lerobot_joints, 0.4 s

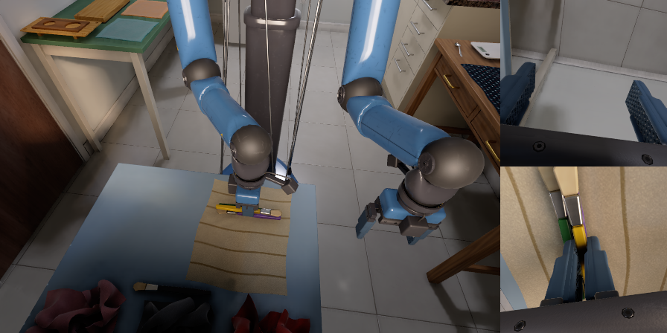R joints -31 11 92 0 -103 121, 443 -1 150, 0 0 -100, 100 0 0, 10. L joints 10 15 100 0 -114 -10, 505 293 220, 0 0 -100, 0 100 0, 94. Torso joints 705. Base. Camera 794 29 727, -65 -6 -76, -12 99 3
{"right_j1.pos": -30.6, "right_j2.pos": 10.6, "right_j3.pos": 92.4, "right_j4.pos": 0.0, "right_j5.pos": -102.8, "right_j6.pos": 120.5, "right_grip.pos": 11, "left_j1.pos": 10.2, "left_j2.pos": 14.6, "left_j3.pos": 99.6, "left_j4.pos": 0.0, "left_j5.pos": -114.2, "left_j6.pos": -10.2, "left_grip.pos": 100, "t1.pos": 705.3, "forward.pos": 0.0, "left.pos": 0.0, "turn_left.pos": 0.0}

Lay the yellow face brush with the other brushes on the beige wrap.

{"right_j1.pos": -30.6, "right_j2.pos": 10.6, "right_j3.pos": 91.8, "right_j4.pos": 0.0, "right_j5.pos": -102.1, "right_j6.pos": 120.5, "right_grip.pos": 26, "left_j1.pos": 10.2, "left_j2.pos": 14.6, "left_j3.pos": 99.6, "left_j4.pos": 0.0, "left_j5.pos": -114.2, "left_j6.pos": -10.2, "left_grip.pos": 100, "t1.pos": 705.3, "forward.pos": 0.0, "left.pos": 0.0, "turn_left.pos": 0.0}
